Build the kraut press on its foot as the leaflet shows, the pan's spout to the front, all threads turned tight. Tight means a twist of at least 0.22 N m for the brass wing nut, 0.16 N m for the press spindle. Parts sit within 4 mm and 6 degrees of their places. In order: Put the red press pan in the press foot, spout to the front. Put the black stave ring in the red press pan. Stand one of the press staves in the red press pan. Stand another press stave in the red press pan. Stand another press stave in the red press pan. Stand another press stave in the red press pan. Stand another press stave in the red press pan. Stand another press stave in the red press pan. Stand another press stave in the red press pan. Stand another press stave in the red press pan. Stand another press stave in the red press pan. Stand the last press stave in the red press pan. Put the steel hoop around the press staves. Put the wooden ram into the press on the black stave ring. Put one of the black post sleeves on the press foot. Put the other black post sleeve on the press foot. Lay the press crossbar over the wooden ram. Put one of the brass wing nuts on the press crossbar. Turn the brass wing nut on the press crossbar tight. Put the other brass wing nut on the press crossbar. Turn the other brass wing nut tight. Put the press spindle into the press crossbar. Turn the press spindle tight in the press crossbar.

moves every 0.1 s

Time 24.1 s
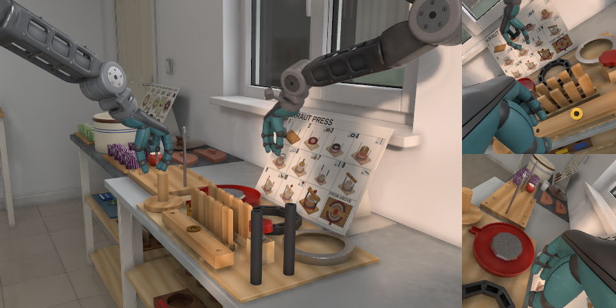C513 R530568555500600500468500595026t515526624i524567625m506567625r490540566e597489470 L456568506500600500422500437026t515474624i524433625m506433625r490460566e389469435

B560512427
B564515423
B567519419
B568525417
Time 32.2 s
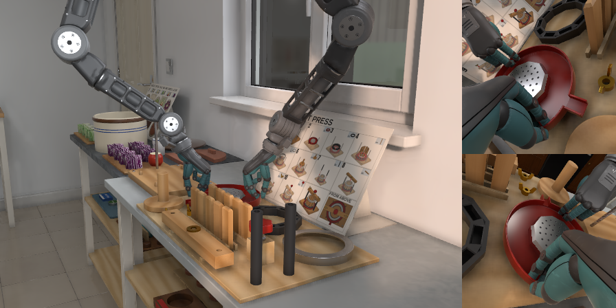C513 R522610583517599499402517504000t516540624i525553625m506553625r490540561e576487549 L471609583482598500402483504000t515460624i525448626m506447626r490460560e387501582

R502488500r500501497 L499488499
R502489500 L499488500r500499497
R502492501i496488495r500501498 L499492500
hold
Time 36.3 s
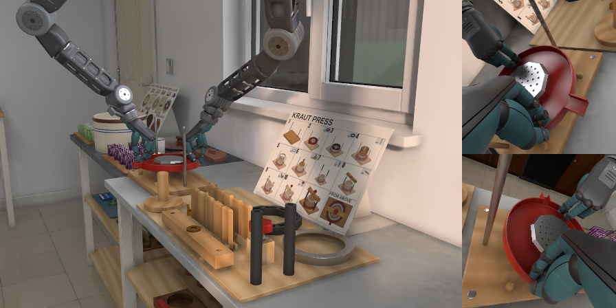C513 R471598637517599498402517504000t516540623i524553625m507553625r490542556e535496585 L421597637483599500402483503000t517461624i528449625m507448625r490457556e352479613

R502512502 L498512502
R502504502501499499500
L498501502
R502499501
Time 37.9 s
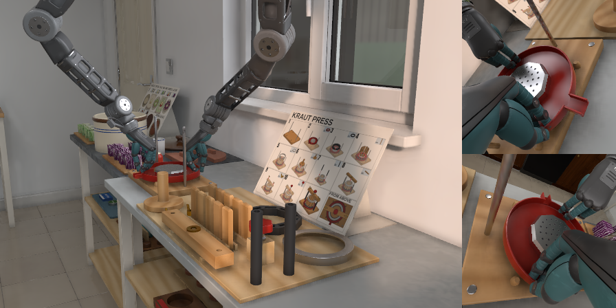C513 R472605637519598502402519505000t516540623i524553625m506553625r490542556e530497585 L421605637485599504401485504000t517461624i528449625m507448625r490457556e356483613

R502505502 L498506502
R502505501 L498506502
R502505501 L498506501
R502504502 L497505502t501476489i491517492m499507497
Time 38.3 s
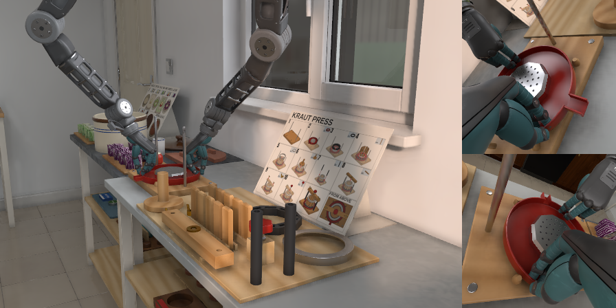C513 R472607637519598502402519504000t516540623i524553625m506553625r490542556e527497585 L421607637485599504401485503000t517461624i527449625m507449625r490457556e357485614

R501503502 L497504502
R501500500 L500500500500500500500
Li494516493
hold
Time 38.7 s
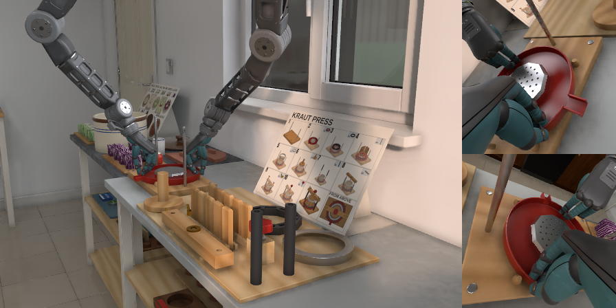C513 R472607637519598502402519504000t516539624i524552625m506552625r490542556e527497585 L421607637485599503401485504000t515461624i521450625m507448626r490457556e357485614

R501500501 L500500502i497513494
Li502509496
hold
R502500501t502512496i498494498m499494497 Lt500487495i499506498m499504498
Rt500501500i500499500m500499500 Lt499499500i497502500m500501500
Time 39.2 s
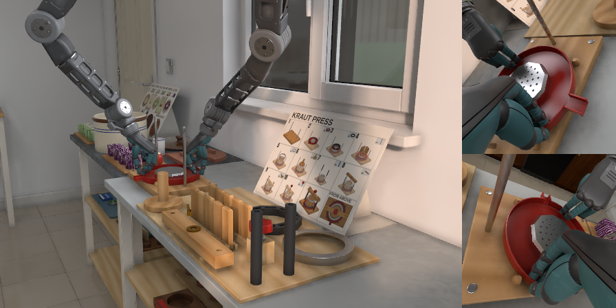C513 R472607637519598502402519505000t516539624i524552625m506552625r490542556e527497585 L421607637485599503401485504000t516461624i523449626m507448626r490457556e357485614

Rt500498500i500502500m500502500 Lt499502500i497499500m500499500
Rt500496500i500504500m500504500 Lt499504500i498497500m500496500
Rt500491500i501511500m500511499r500499502 Lt499509499i499490499m500488499r500501502
Ri500513499m500512499r500499505 Lt499510500i500487500m500487499r500502506
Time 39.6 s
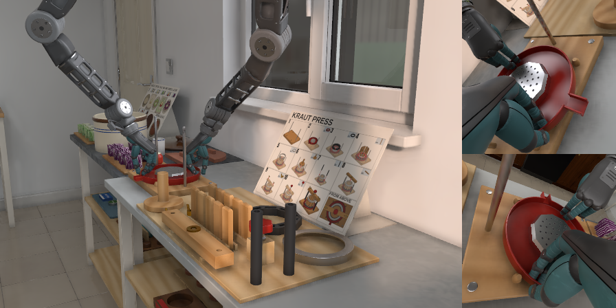C513 R472607638520598502402519505008t516534624i524556625m506558625r490542557e528497585 L421607638485599504401485504007t515466624i520445626m507442626r490457556e357485614

Rt500496501i499512500m500508500r500499505 Lt500505500i501490499m500492499r500503507
Rt500499500i499510500m500502500r500499506 Li502495500m499498500r500502506
R499497500r500499505 L500497500i503497500m499501500r500501504
R499489499i500505501m500499500 L500490500i503498500
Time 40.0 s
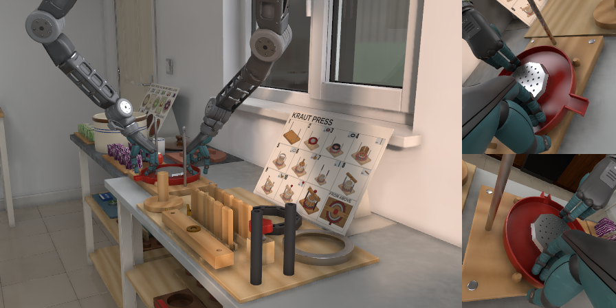C513 R472607638520598502402519505022t516530624i523568624m506565625r490540564e528497585 L421607638485599504401485504021t515471624i522435625m506435625r490460564e357484614

R500480500500501500500t499500500i500500501r500500502 L503481499i502500500r500500502
R503471500501503501500i500496501 L511473498500499500500
R504472500501503501500i500495500 L514474499500498499500e491492496
R503485499 L509485500e494491511
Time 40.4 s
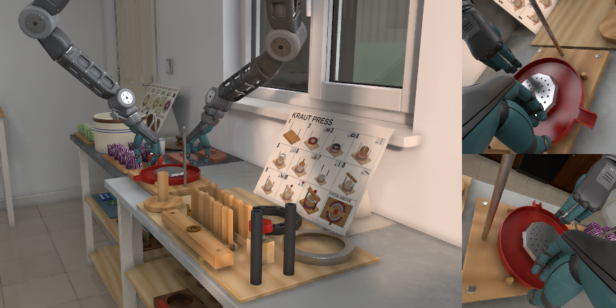C513 R473596638519598503402519508021t515530624i523566625m506565625r490540566e539496583 L425597637486599503401486502021t515471624i524435625m506435625r490460566e353481612

R500496501 Le497490524
Le500490528
Le501491526
Le502492524
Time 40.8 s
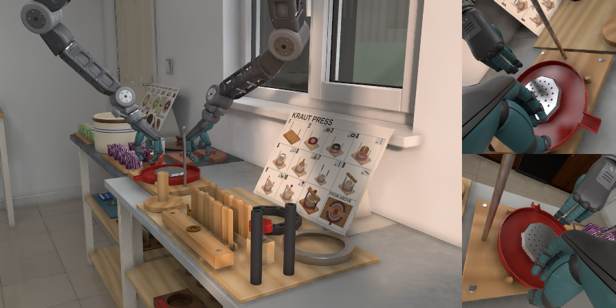C513 R473595638519598503402519508020t515530624i523565625m506565625r490540566e540496583 L425596637486599503401486502021t515471624i524435625m506435625r490460566e352477622

Le503493522
Le504493520
L500500501e504494518
Le504495517
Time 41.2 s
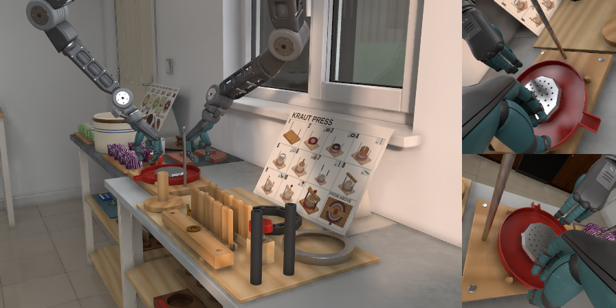C513 R473595638519598503402519508020t515530624i523565625m506565625r490540566e540496583 L425596637486599503401486502021t515471624i524435625m506435625r490460566e354474631

Le504495516
Le505495514
Le505495513
Le505496513
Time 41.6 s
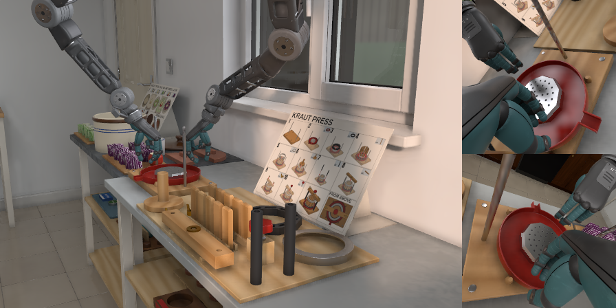C513 R473595638519598503402519508020t515530624i523565625m506565625r490540566e540496583 L425596637486599503401486502021t515471624i524435625m506435625r490460566e356472636

L501500500501500500500e505497512
Le505496511
Le505496511
R501498500500501501500 L503499500500499500500t500507500i500493500m500493500
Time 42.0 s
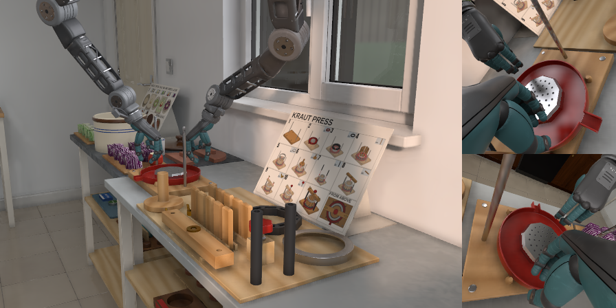C513 R473595638519598503402519508020t515530624i523565625m506565625r490540566e540496583 L425596637486599504401486502021t515471624i524435625m506435625r490460566e358471641

R508490501502507504500 L520496498500497499500t500511500i500489500m500489500e508504506
R516482502503513506500 L540493495500494498500t500509500m500491500
R523478503504516507500 L554492494500493498500
R522478503504517508500 L553494492500492498500
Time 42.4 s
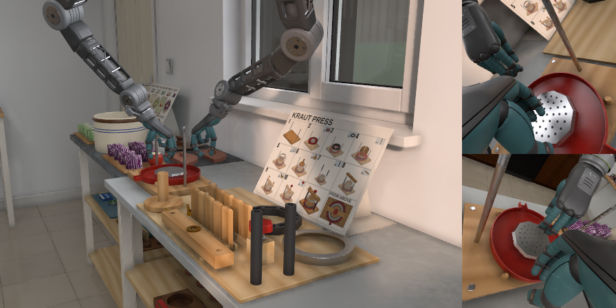C513 R479589639512599504403511523020t515530624i523565625m506565625r490540566e550496576 L439594636487599503401487495041t515481624i524425625m506425625r490460566e362475643

R521478502504517509500 L553495492501492498500
R522477503503517509500 L552496489501492498500
R521477503502517509500 L552496487500492498500
R521477504502517509500 L551497484500492497500
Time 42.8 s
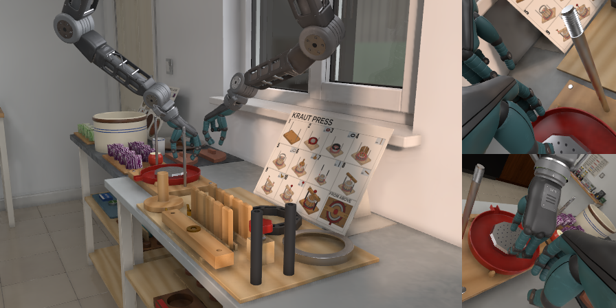C513 R488579641501600507412497547020t515530624i523565625m506565625r490540566e561495565 L461592632490599502402490483042t515482624i524424625m506425625r490460566e372486639

R521478503502517509500 L549499479501492497500e529526482
R522478503501517509500 L548501476501492498500e531526479
R522477504501517509500 L546502473500492498500e531525474
R522477504500517509500 L544503470500492497500e532524470
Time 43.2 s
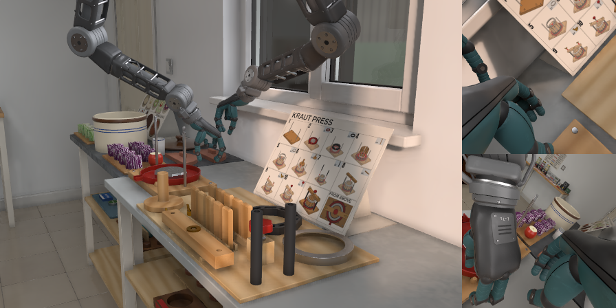C513 R496569642490599510427486567020t515530624i523565625m506565625r490540566e567493554 L482592623493600501404493472042t515482624i524424625m506425625r490460566e385496630

R521478503499517509500 L541505466500492497500
R522478503499517509500 L540507465501492498500
R522478503499517509500 L538508463500493498500
R522478503499517509500 L536508461500493498500e536511465
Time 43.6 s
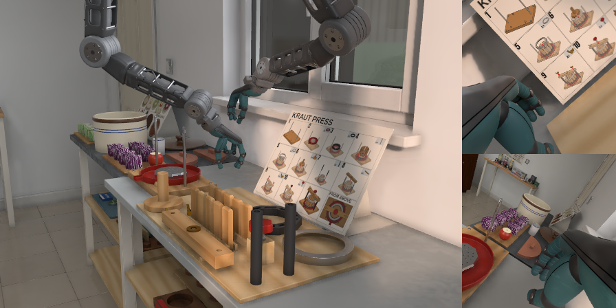C513 R505560644479597512449478583020t515530624i523565625m506565625r490540566e570492543 L499595608496600501408496461042t515482624i524424625m506425625r490460566e399504615

R521477504498516510500 L534508460500492498500e537508469
R522477504498516510500 L533507459500492498500e538505468
R522478504497516510500 L530507462500494498500
R521478503497516510500 L524507466500495498500
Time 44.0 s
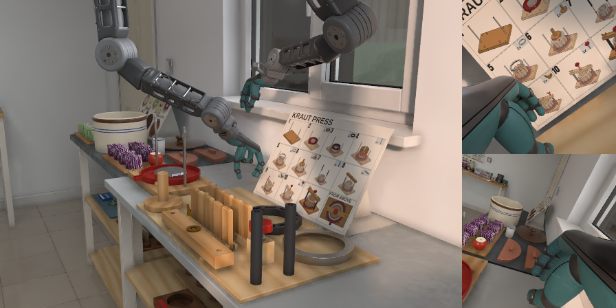C513 R514550645469594515473476593020t515530624i523565625m506565625r490540566e571490535 L514598591498600500413499451042t515482624i524424625m506425625r490460566e415507602

R521478503496516510500 L516509478500496498500
R520480503496515509500 L508510489e518498495
R515485503497511507500 L502507498
R509490503498507504500
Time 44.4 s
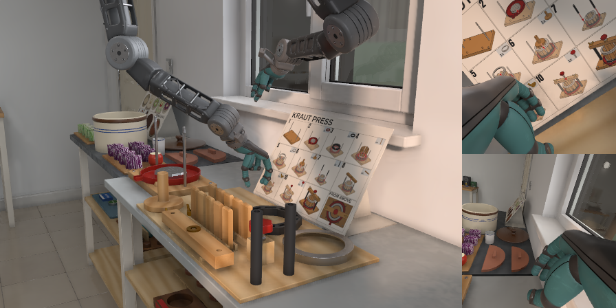C513 R522541647460590518496479598020t515530624i523565625m506565625r490540566e570490530 L518601586500600500415500448042t515482624i524424625m506425625r490460566e423506597

R504495501499503502500
hold
hold
R500500500
B500499501
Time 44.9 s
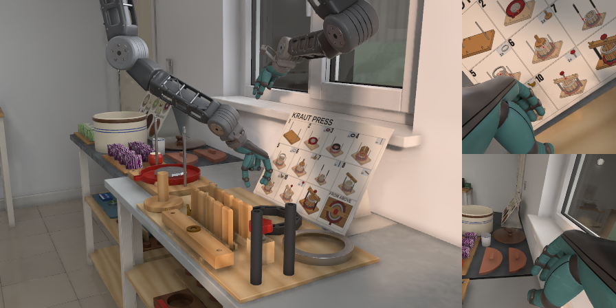C513 R523540647459589518499480598020t515530624i523565625m506565625r490540566e570490529 L518601585500600500414500448042t515482624i524424625m506425625r490460566e423506597

B496494505
B489484514
B481472525
L502500498 B473462534
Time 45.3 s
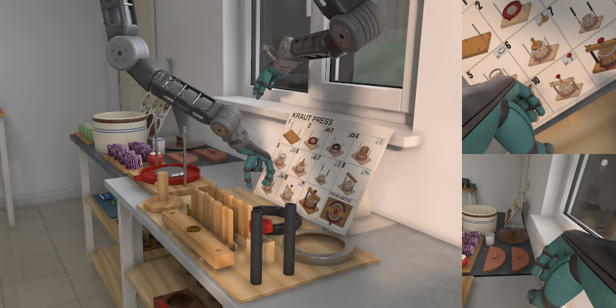C513 R523540643458589516495480598020t515530624i523565625m506565625r490540566e575490527 L521602582500600500417500445042t515482624i524424625m506425625r490460566e425506590

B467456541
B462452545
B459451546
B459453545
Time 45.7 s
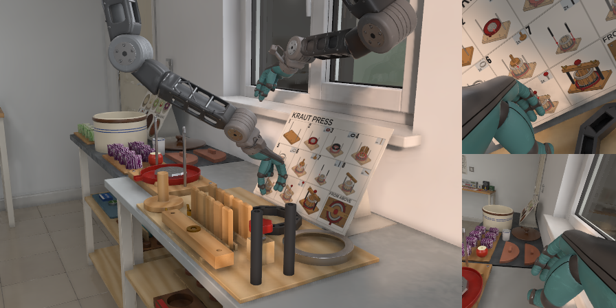C513 R524540628457589511482480596020t515530624i523565625m506565625r490540566e590490519 L530602566500600500424500435042t515482624i524424625m506425625r490460566e434506562

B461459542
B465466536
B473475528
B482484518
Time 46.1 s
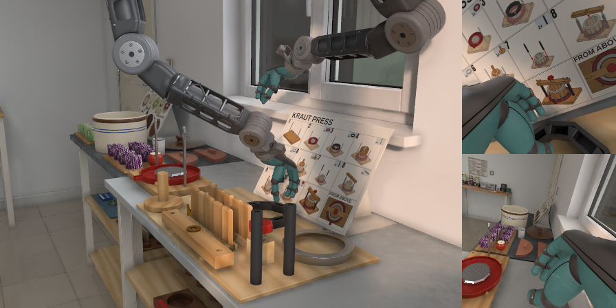C513 R525540613456589506472480594020t515530624i523565625m506565625r490540566e602490513 L537602553500600500432500427042t515482624i524424625m506425625r490460566e442506539

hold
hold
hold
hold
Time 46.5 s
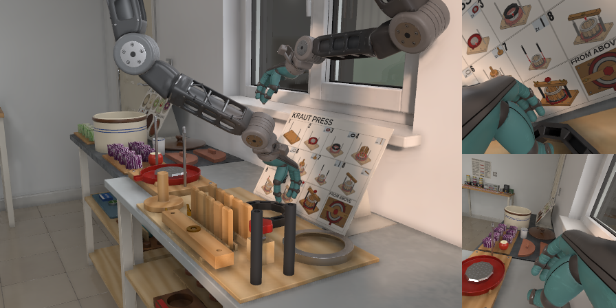C513 R525540612455589506471479593020t515530624i523565625m506565625r490540566e603490512 L537602552500600500433500426042t515482624i524424625m506425625r490460566e443506536

hold
hold
L500494500e496501506
L500488502e492501511
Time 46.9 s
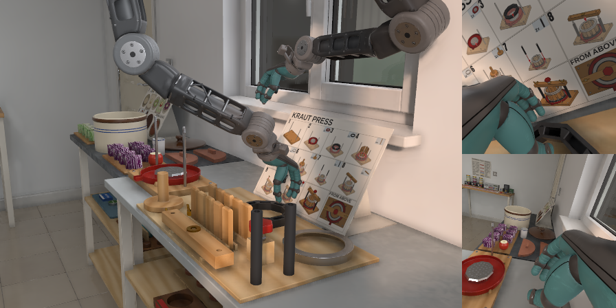C513 R525540612455589506471480593020t515530624i523565625m506565625r490540566e603490512 L538601552500600500433500426042t515482624i524424625m506425625r490460566e442506537

L498487508e491501512
L496491514e491500511
L494501522500499500500
L493509527
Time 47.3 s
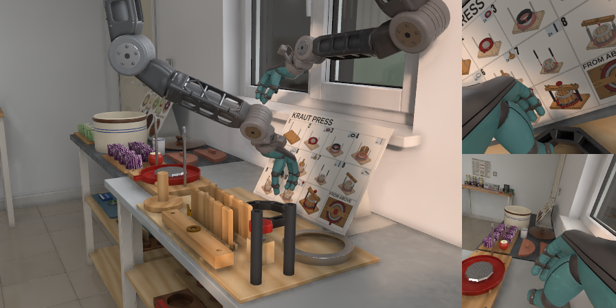C513 R525540612455589506471480593020t515530624i523565625m506565625r490540566e603490512 L536597557500600500433500426042t515482624i524424625m506425625r490460566e439506542

L495513520500499500500
L497513509
L499508502
hold
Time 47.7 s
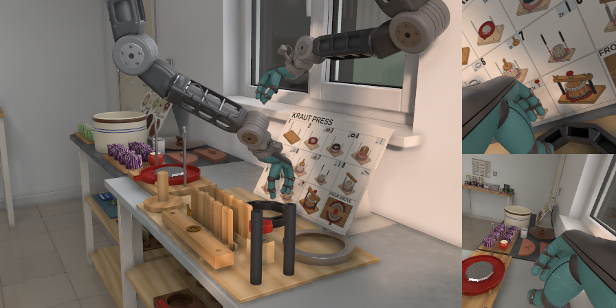C513 R525540612455589506471480593020t515530624i523565625m506565625r490540566e603490512 L534602562500600500434500425042t515482624i524424625m506425625r490460566e440506544

hold
hold
L500508498
L500516496t500495500i500504500m500505500e512498502
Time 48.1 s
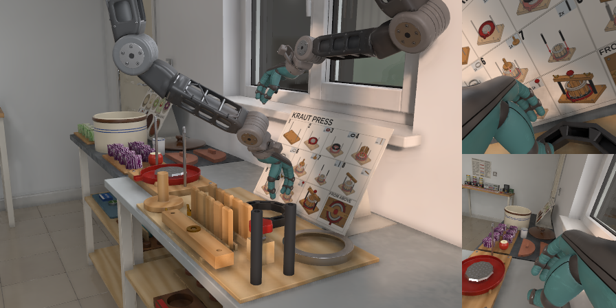C513 R525540612455589506471480593020t515530624i523565625m506565625r490540566e603490512 L534604563500600500434500425042t515482624i524424625m506425625r490460566e441506544

L500519496e516498503
L500517500i500504500m500505500
L499511500t500496500i500504500m500505500
L500504500i500504500m500505500
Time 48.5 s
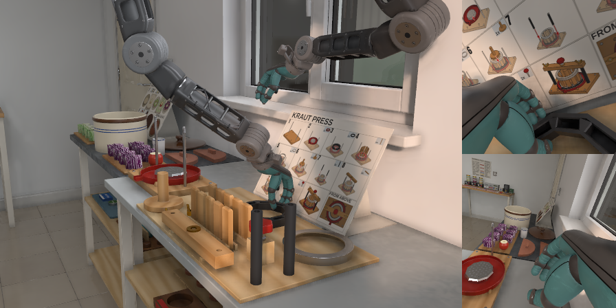C513 R525540612455589506471480593020t515530624i523565625m506565625r490540566e603490512 L534610561500600500434500425031t515476624i524429625m506431625r490460566e447505544

Lt500497500i500504500m500505500
Lt500497500i500504500m500502500
Lt500496500i500504500m500499500
Lt500499500i500504500
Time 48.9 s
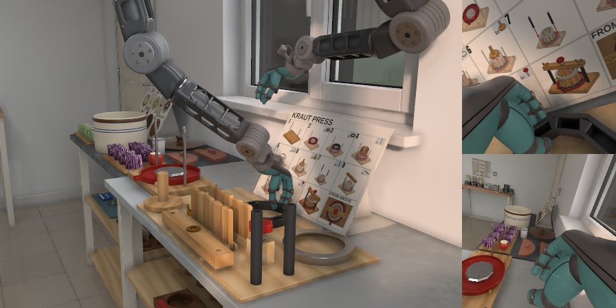C513 R525540612455589506471480593020t515530624i523565625m506565625r490540566e603490512 L534611562500600500434500425024t515473624i524434625m506433625r490460566e447505544

Li499500500m500501500
Lt500493498i499502499m500505498r500500499
Lt501485496i499506498m500508497r500500497
Lt501482495i499508498m500509497
L501498500r500500497
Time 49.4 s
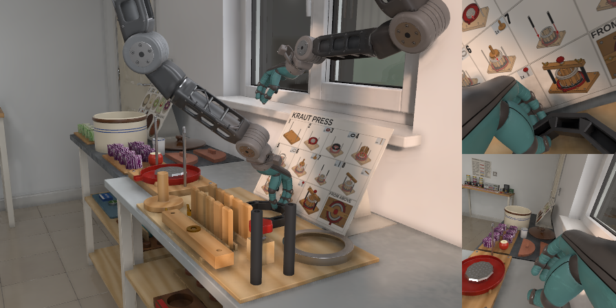C513 R525540612455589506471480593020t515530624i523565625m506565625r490540566e603490512 L534611562500600500434500425021t515471624i524435625m507435625r490460564e447505544

L501492500i499508498m499509497r500500497
L501483502
L503471510t502483495r500500497
L507461520
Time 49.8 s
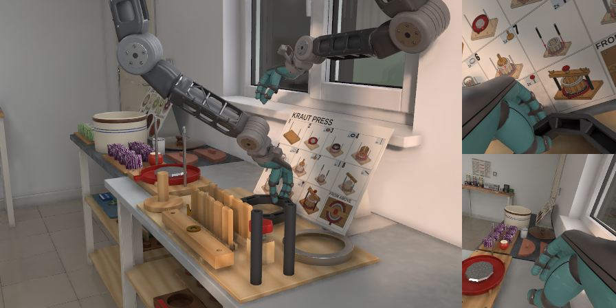C513 R525540612455589506471480593020t515530624i523565625m506565625r490540566e603490512 L535604563500600500434500425021t515472624i523436625m506436625r490460560e442506545

L511457530t501482494m500507497r500499497e487498521
L512459535499500501500e494496525
L513461538e499495525
L513461538m500507498r500499498e502495524
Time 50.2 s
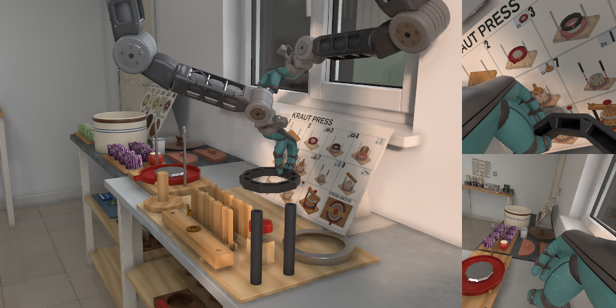C513 R525540612455589506471479593020t515530624i523565625m506565625r490540566e603490512 L539587577500600500434500425021t516472624i523436625m506436624r490459558e438504554

L511461538e501494525
L508461540e501493525
L503463541499500501500r500499499e499491525
L499464542e497490526
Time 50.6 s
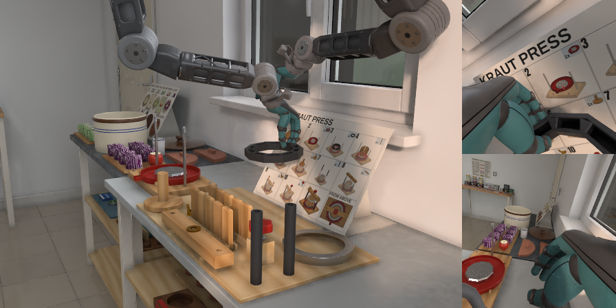C513 R525540612455589506471479593020t515530624i523565625m506565625r490540566e603490512 L542571594499600499434499425021t515472624i524436625m507436625r490458556e438501565

L492467543e492490526
L484471543499499501500e486490525
Rt499491501 L473476547
Rt500480504 L465480550
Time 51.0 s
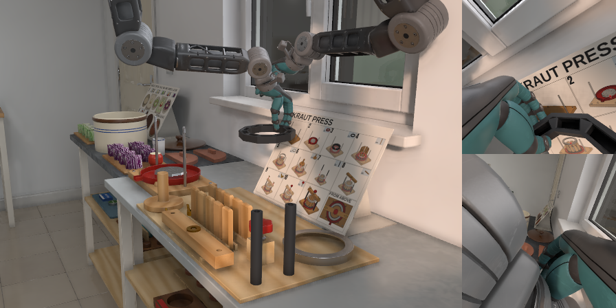C513 R524536615455589507471478593000t519555617i523565625m506565625r490540566e603490515 L537561608499600503434501425021t515472624i524436625m507436625r490457555e432499572

Rt496466508 L455483552494501501500
Rt491454512i500497500 L452480553
Rt490446516m499490498 L451477551493501500500
Rt489441516i497483498m496475495 L445477552e458476525
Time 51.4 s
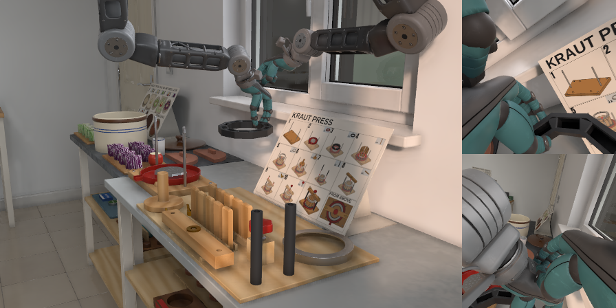C513 R524533616454588509472475593015t520553615i527581627m509585629r490540566e603490515 L518561620495600502434498425021t516472624i524436625m507436625r490457555e418496576

Rt490446510i496478497m496473494 L449471549494500498500e457474524
Rt500501500i497479496m499488496 L453478532491500499500e463476517
Rt503520499i500498499m500501500 L448495523e463480507
Rt503522499i500504501m500504502 L448496521
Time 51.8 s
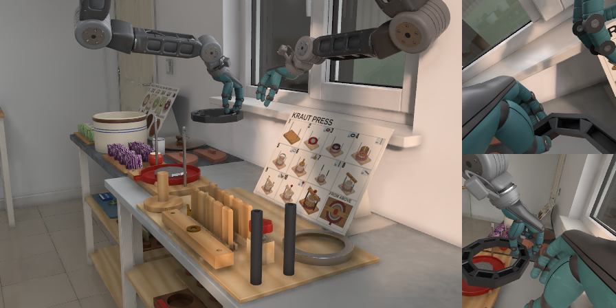C513 R525540612455589506471479593028t513517625i523559624m506561624r490540566e603490512 L497553636496600498434496425021t515472624i524436625m507436625r490457555e401486581

Rt502512499m500504502 L448498520497500501500
L448500518
L448503517498500501500
L448507517498500501500
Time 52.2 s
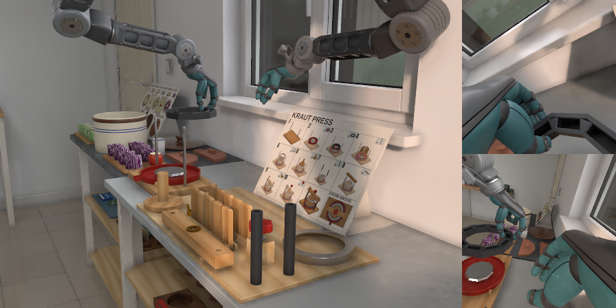C513 R525540612455589506471480593020t515529624i523564625m506564625r490540566e603490512 L475553644496600496434494425021t515472624i524436625m507436625r490457555e387478580

L453515515
L461524512
L475537507499500501500t502482495m499508497
L488547503e514511502
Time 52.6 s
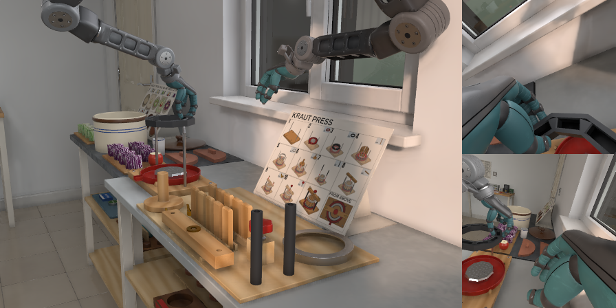C513 R525540612455589506471480593020t515529624i523564625m506564626r490540566e603490512 L458563649495600495434493425021t515472624i523436625m506436625r490457555e383476579

L498553501e522516503
L500554500e527519503
L500554500e531519503
L500550500e533516504
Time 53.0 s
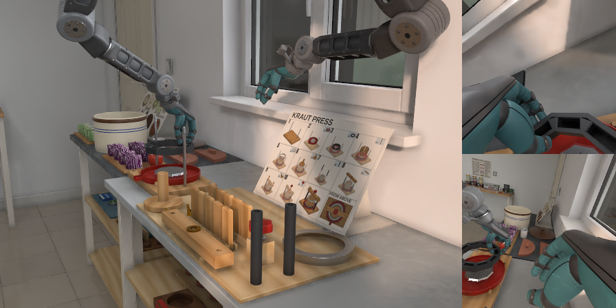C513 R525540612455589506471480593020t515529624i523564625m506564626r490540566e603490512 L458586649495600494434492425021t516472624i523436625m506436625r490457555e394483580

L500537501
L500524500
L499511500
L500504500
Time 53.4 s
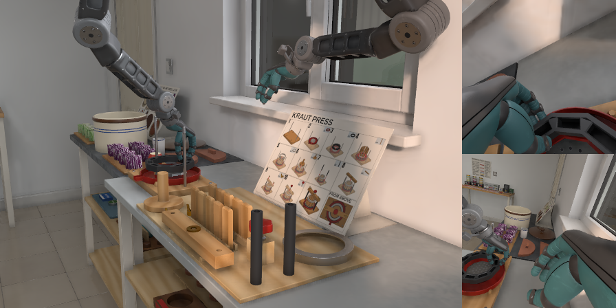C513 R525540612455589506471480593020t515529624i523564625m506564626r490540566e603490512 L457597649495600495434493425021t516472624i523436625m506436625r490457555e403487582

hold
hold
hold
L501500500499502500500
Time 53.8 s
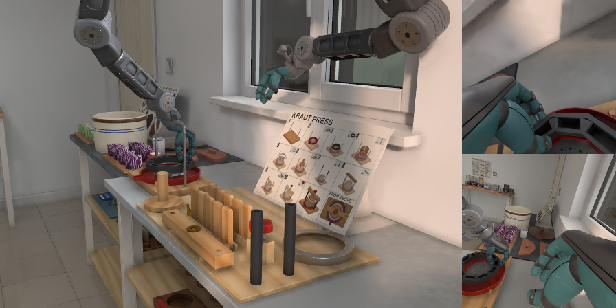C513 R525540612455589506471480593020t515529624i523564625m506564626r490540566e603490512 L458597649495600495434493425021t516472624i523436625m506436625r490457555e403487582

L502502501499503500500
L502503502499503500500
L502503501
L500504501499501500500
